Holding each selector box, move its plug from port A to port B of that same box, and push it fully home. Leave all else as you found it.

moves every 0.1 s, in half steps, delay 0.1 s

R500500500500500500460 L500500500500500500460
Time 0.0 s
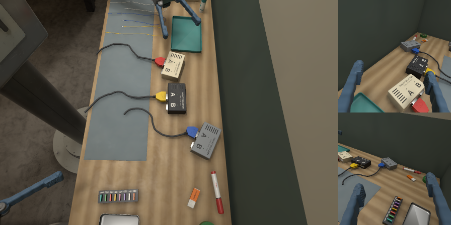C568 R451628246588529538545472415124e325656230 L523645391546532417412505453124e417640477

R504502508500498500460 L498502500500498502460
R511506519500496502460 L496504498502496504460
R525514545498494506463 L492510496506492508460
R538522572497490510500 L488516493509486512460
R550530595497486512500 L481522491511482515467
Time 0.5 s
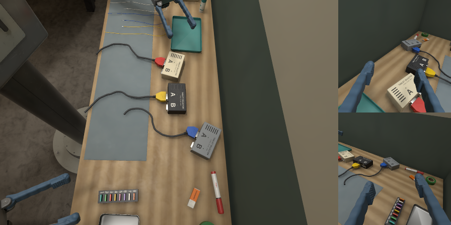C568 R453630250587530540548473416083e326656229 L522646391547535419413503451083e417639478

R556532609495482512500e586500471 L479526491513480517500
R559534613495480514500e603506478 L477526491513480517500
R561534617495480514500 L477528491515478519500
R561536617497482514500 L475526491513478519500
R561536619497482514500 L475526489515478519500
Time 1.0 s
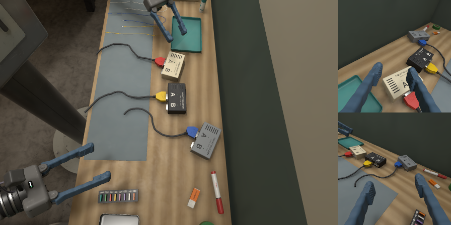C568 R465636272578540549560475424083e344656224 L518651389553548430421498439051e415633481

R561536617495482514500 L475526491513478519500
R563536617495480514500 L477526491513478519500
R561536617495480516500e630510534 L477524491513478519500
R561536619495480516500 L475526491515478519500
R561536619495480514500 L475526491515478519500
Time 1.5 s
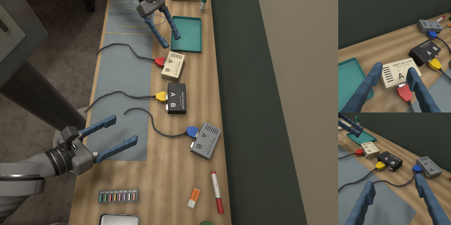C568 R478644296566549557572480433083e370658227 L513657387555562444432494427051e418629483

R561536619495482514500 L475526491515478519500
R561534617497482514500 L475526489513478519500
R561534617497482514500e610490566 L475526491513478519500
R561534617497482514500e606488572 L475526491513478519500
R561536617495482514500e603484578 L475526491513478519500
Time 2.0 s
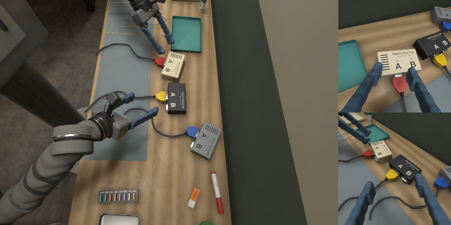C568 R490651321553557563582486444083e394657238 L508662385554574460446494416051e428623483

R559534615495482514500e599478580 L475526491515478519500e583432485
R559534611495482514500e591474581 L478524493513478519500e575462478
R556532609497482514500e585470585 L478524495513480517500
R559534611497482514500e584466591 L476524493513480519500
R556532609497482512500e578462596 L473526490513480519500e549548455
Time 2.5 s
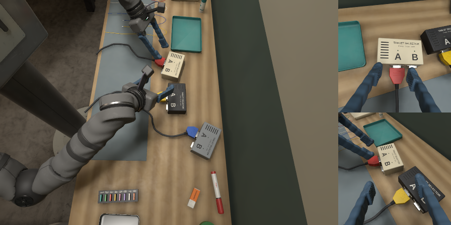C568 R502659344538564567590493456083e414653254 L503668384549584475461496408051e444614479

R554530603497484512500 L475522487513482517500e556528457
R543526586497488510500 L479518491511484513500e550502465
R532518564498492506500 L486512495509488512500e539492478
R520512541498494504500 L492508498e525490486
hold
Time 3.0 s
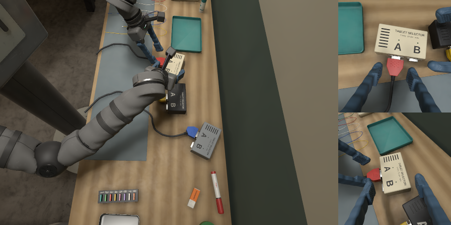C568 R512664362525568569594500466083e428645272 L498672382542590488472500404051e454619472

hold
hold
hold
R502512504 L506514498e504498498
R504524508 L512526495e508496496
R505536512 L520536495e512494493
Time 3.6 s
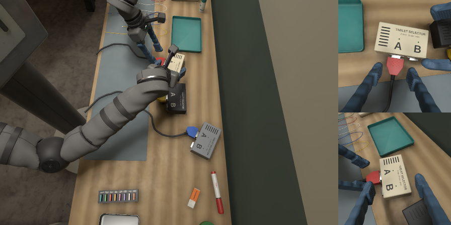C568 R513665364524568569594500467083e429643275 L498672382541591488473500404051e455618471

R505538514500502500500 L520538495e512494493
R503532512 L518534495e512494493
R502526508 L514526495e508494496
R502516504
L504508500
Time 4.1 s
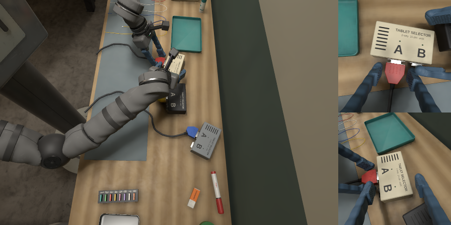C568 R513672366525568569594500466083e428646278 L502679381541591489473500404051e457617470

hold
L500502500
hold
R500500500500500500472 L500500500500500500474
hold
hold
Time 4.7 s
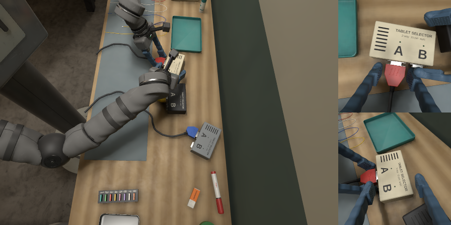C568 R514673366525568569594500466083e428646278 L503680380541591488473500404051e458617469

hold
hold
hold
hold
hold
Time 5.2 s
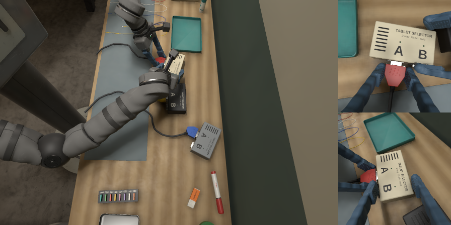C568 R514673366525568569594500466069e428646278 L503680380541591488473500404038e458617470

R500512498
R502520498500502500500
R504526496500504500500 L494500500
R506530494500506500500 L490502501e502488502
R508532492498508500500 L482502503e500482506
L474502506e498476508
R508532492498506500500 L468500508e495478510
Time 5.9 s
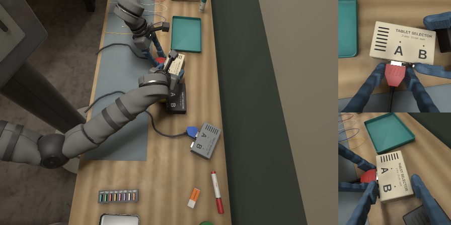C568 R514673366525567570594500466069e428647278 L503680381542590488473500404038e458616470

R508532492498504500500 L465500510e495478512
hold
R506532494496502502500
hold
hold
hold
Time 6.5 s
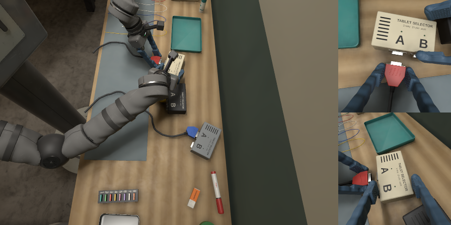C568 R514673366526567570594500466069e427647278 L498680382541591488473500404038e457613471

hold
hold
hold
L504502500
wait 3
R504532494 L499500488e516488491
R502532496496500502500 L496500474e533478480
R500532498 L496500460e552468465
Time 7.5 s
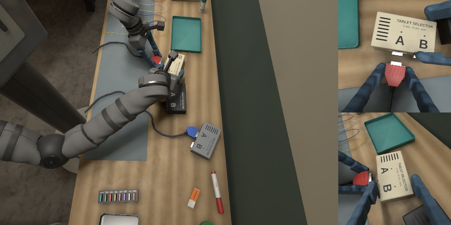C568 R514673366526567570594500466069e428647278 L498681381541591488473500404038e458612471

R498532500 L493502452e559464454
R496532500 L495502454e557466453
R496532500496498502500 L500500460e546478457
L504500472
L505500484
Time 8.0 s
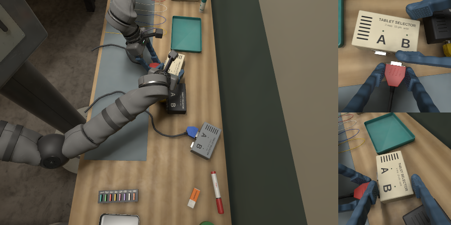C568 R514673366526567570594500466069e427647278 L497681372541590488472500404038e469606462

hold
L502500498
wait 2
L502500498
R494532500 L506500498
L510500497
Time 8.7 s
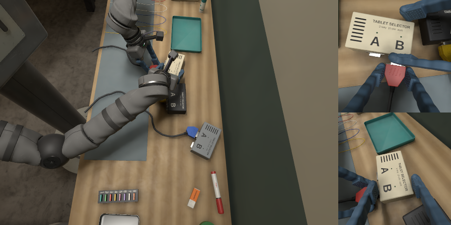C568 R514673366526567570594500466069e427647278 L497680370541591488473500404038e471606460

R494530502 L512500497
R492530502 L514500497
L518498495
R490530505 L524498495
L528498492
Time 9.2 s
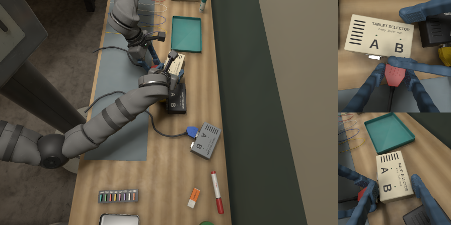C568 R513673366526567570594500466069e428647278 L498680370540591489473500404038e471606460

R488530507496498502500 L532496492
L536496492
hold
L530496492498500494500
hold
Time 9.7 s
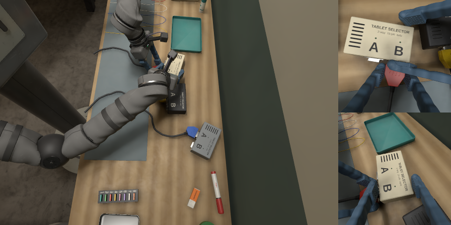C568 R513673366526567570594499466069e427647278 L500680370538592489473500404038e472606459

hold
R490524505 L520498495
R494518504 L510498497
R496510502498500504500 L502500500
R500504500 L498500500
L496500502
hold
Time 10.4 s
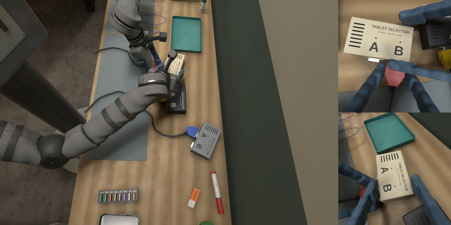C568 R514673366526567569594499466069e428647278 L500680370540591488473500404038e472607459

hold
hold
R500500500500500500500 L500500500
hold
hold
hold
R500500500500500500514 L500500500500500500511
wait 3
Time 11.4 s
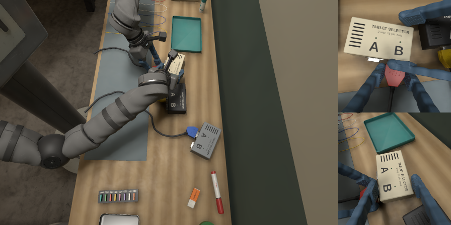C568 R514673366526568569594499466069e428647278 L500680370541590488472500404041e471607460

hold
hold
R500494500 L498496500
R500482500498500502500 L494484502
R499464490498496502500 L490468497500498498500
R502444470498490502500 L487448483500490494500e523474479
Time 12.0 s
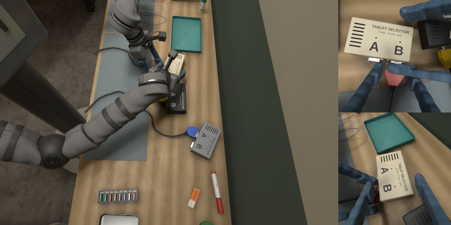C568 R514672366526568569594499466083e428646278 L499680370541590488472500404049e471606460

R507436444498484502500 L488440463497484490500e551444445
R510450423498482500500 L493450444499482488500e575414407
R511470411498480500500 L500468434499482486500e583400381
R512492399500480500500 L506486426501480486500e581400353
R515504383500478502500 L511498413499478484500e574410325
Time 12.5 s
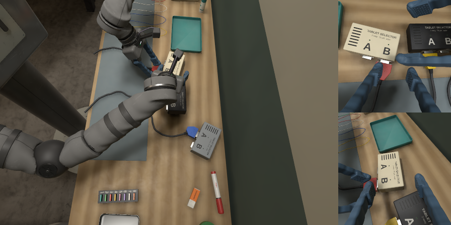C568 R515662355518569570597499475083e432638270 L497670362548587491481500402049e481595448

R515514377498478502500 L512506405499476484500e561428314
R515514379498478500500 L510510405499478484500e544452321
R512514399498482500500 L507510419499482486500e525474352
R508510425498488500500 L505508442497486490500e512488395
R505506454498492500500 L502504464
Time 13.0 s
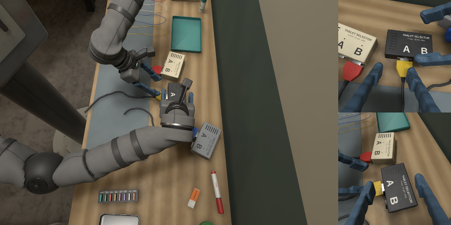C568 R518664332507570571600500490083e434629262 L500671344558581498497500400049e494582413

R503502478 L501502482
hold
L500502498500500500500
hold
hold
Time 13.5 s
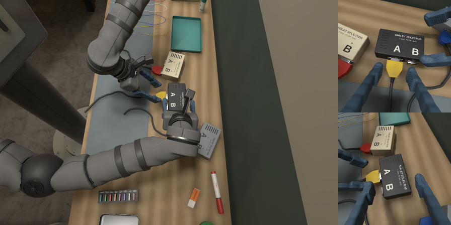C568 R519665326505570571600500494083e435627260 L500671339560580500500500400049e494581405

L500500500
R500500500
hold
L498498500
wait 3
R500512504 L500502500500500506500
R500524508 L502504500501500512500
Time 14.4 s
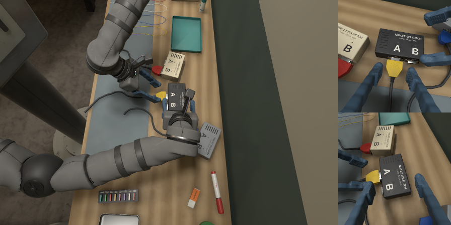C568 R519665326505570571600500494083e435627260 L500671339560580500500500400049e494581405

R501536512 L508514502501500520500
R501538514 L514526501499500522500
R501534512 L520536501499500520500
R502526508 L522540501499500514500
L518536499
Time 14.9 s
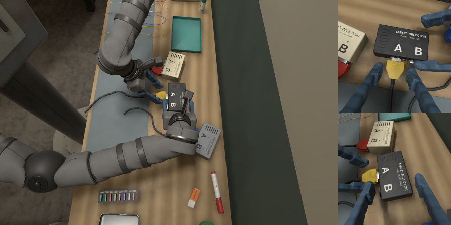C568 R519671328505570571600500494083e434629263 L502676339549587500501500400049e494584411

R500508502 L514526499500500504500
L508516500
hold
hold
L500502500
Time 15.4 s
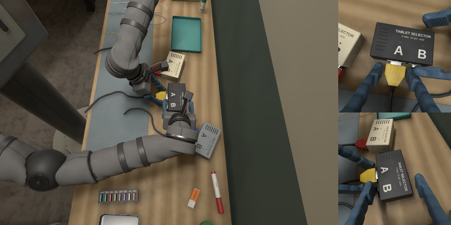C568 R519673328505570571600500494083e434629264 L504680339547588500501500400049e494588412

R500500500500500500472 L500502500500500500476
hold
hold
hold
hold
hold
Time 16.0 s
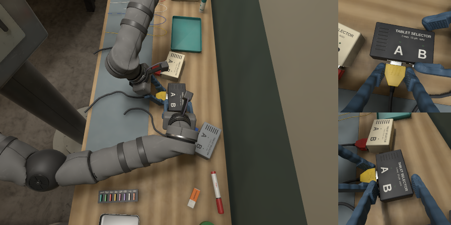C568 R519673328505570571600500494069e434630263 L504680339547588500501500400038e494588412

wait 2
R500510498500502500500
R500520498
R502524496500506502500 L496500500
R502528496 L490500501
R504530496498508502500 L482500501
L474500500
R504530496498506502500 L468500500
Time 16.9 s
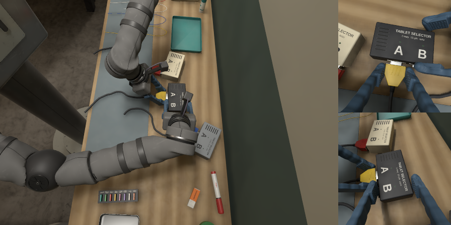C568 R519673328505570572600500493069e434630263 L504680339548588500501500400038e494588412

R504530496498502502500 L466500500
L482498501
L494500500
hold
hold
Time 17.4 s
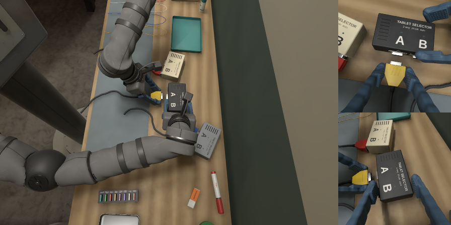C568 R519673328505569572600500493069e434630263 L499680339547588500501500400038e494588411

hold
hold
hold
L504504500
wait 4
R500530496 L503502488
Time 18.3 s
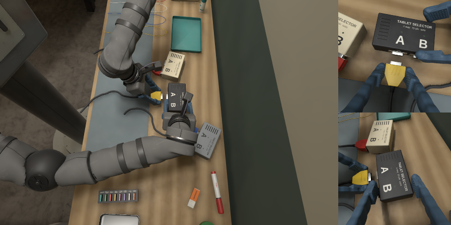C568 R519673328505569572600500493069e434630263 L499680339547588500501500400038e494588411

R498530498496500500500 L504502474
R496530498 L505502454
R494530498496498502500 L507500442
L511500445
L514500459
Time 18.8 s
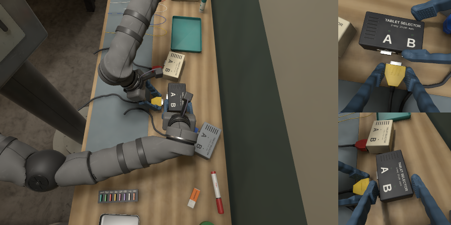C568 R519673328505569572600500493069e434630263 L500681332547588501501500400038e495589405

L513500477498502500500
hold
R494530500
hold
hold
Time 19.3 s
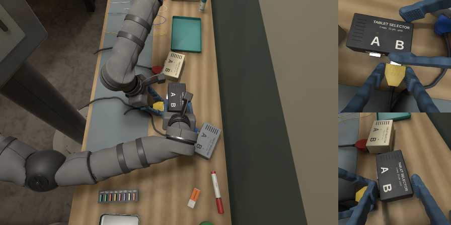C568 R519673328505569572600500493069e434630263 L502680328547588500500500400038e495590401

L504500500
R492530498 L506500500
L510500499
L512500499
R492532500 L514500499
R490532501 L518500499
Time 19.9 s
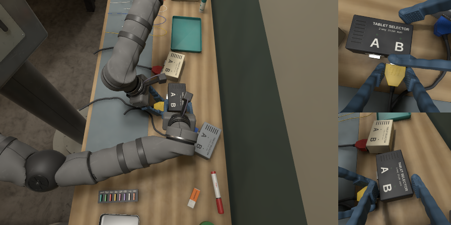C568 R519673328505569572600499493069e434630263 L503680328547588500500500400038e495590401

L524500499
R490532501498498502500 L528500498
R488532501 L532500498
L536500498
hold
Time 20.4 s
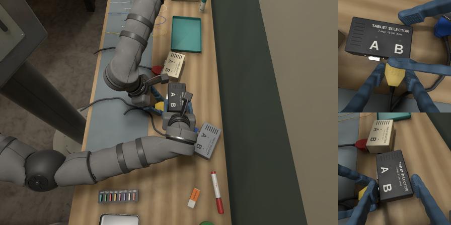C568 R519673328506569572600499493069e434630263 L504680328545589500500500400038e495590402

L530500498500500496500
hold
hold
R490526501 L520500499e500492498
R494518500 L510500499
R496512500 L504500500
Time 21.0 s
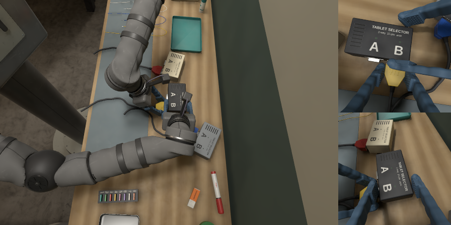C568 R519673328506569572600498493069e434630263 L505680328545589500500500400038e495590402

R498504500 L498500500
R500504500 L496500500
hold
R498504500498500502500
hold
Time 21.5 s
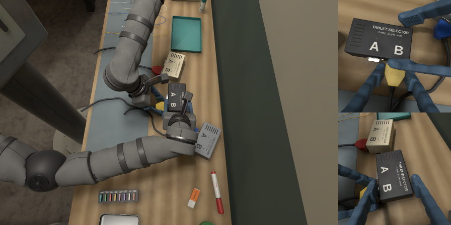C568 R519673328505570572600499493069e434630263 L505680328547588500500500400038e495589401

hold
hold
hold
R500504500500500502514 L496500500500500502511
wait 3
L496500500500500500500
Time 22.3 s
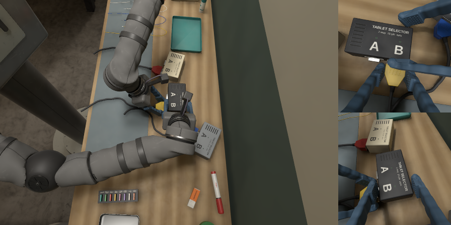C568 R519673328505570571600499493073e434630263 L504680328547588500500500400047e495589401

hold
R500492500
R500478500
R505458490500506500500e499492488 L500494500
R514436471500516500500e492494470 L496484500
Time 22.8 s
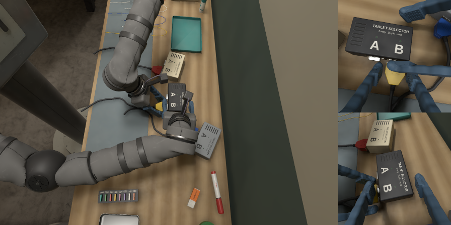C568 R519672328505570571600500493083e434629263 L504680328547588500500500400049e495589401

R527432442502528500500 L498466494500504498500
R539448416504534500500 L503446486500514496500
R548474395504536500500 L520440473498522492500
R553494387504538498500 L542450457497528490500
R555506383504538498500 L559470446497532490500
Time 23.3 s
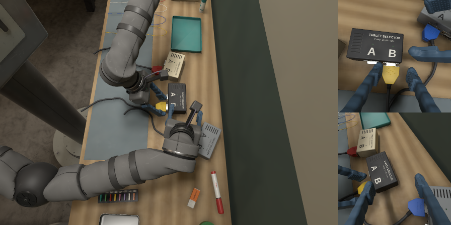C568 R526661314519569570596500473083e432628255 L505672325549587495492499400049e495584402

R555514381504538498500 L572486438497534490500
R551516385504538498500 L576500435497534488500
R548514393502534498500 L578508437497534488500
R539512412502528500500 L575512440495532488500e502520492
R528508436500520500500 L569512446495530490500
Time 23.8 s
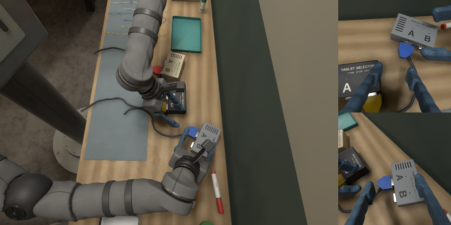C568 R537664291538567564586500449083e429628249 L520670313553583482469500405049e495585402

R518506461500514500500 L555510455495524490500
L540506466498518492500
L523506479498512496500
L511502489
hold
